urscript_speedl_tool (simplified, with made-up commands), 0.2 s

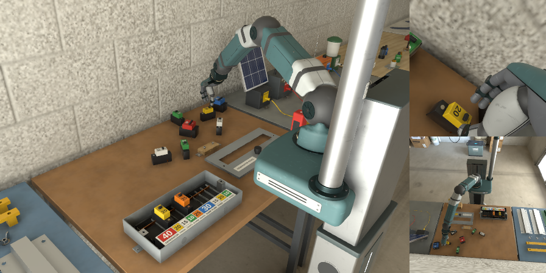R 32 688 1515, 9 99 6, -52 0 86, 37, tips 15 22 124, 21 72 125, 4 74 125. Base. Camera 1588, 1 50 86, 100 -2 0

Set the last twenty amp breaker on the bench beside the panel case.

speedl(in_tool([0.002, 0.034, 0.038, 0.01, -0.12, -0.19]), a=5)
rq_move(155)
set_thumb([-0.004, -0.072, 0.013])
set_index([0.000, 0.049, 0.008])
set_middle([0.000, 0.020, 0.009])
set_base([0.000, 0.000, 0.00])
